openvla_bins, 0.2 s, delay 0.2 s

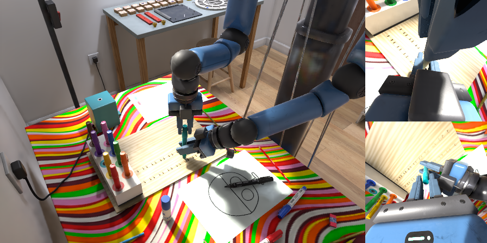R 6 22 817, 0 74 67, 100 -3 4, 19. L 0 87 881, -79 26 56, 29 -64 71, 19. Base. Camera 711, 0 -74 -67

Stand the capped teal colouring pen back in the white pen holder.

128 131 130 128 128 128 51 128 128 128 128 128 128 1 128 128 128
